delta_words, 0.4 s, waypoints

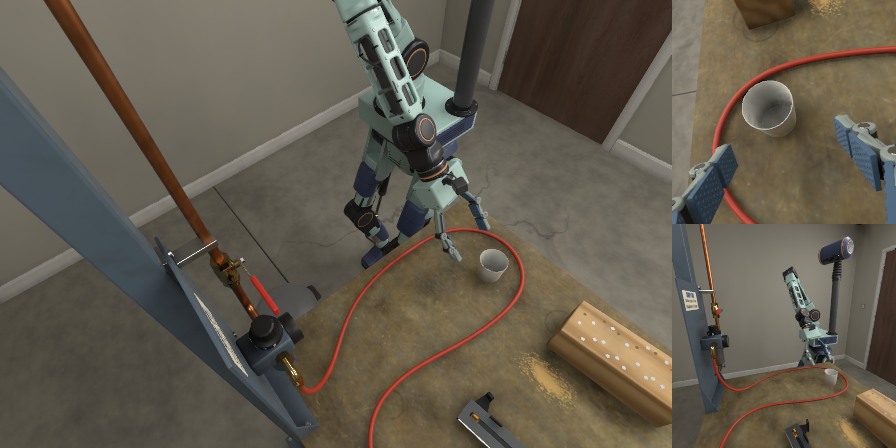R 238 752 499, 45 80 -40, -71 5 -70, 96. Camera 851, -7 80 60, 100 9 0

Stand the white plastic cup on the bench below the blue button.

R right 21 up 3 away 2 tipnear 8 ccw 6 tipright 4
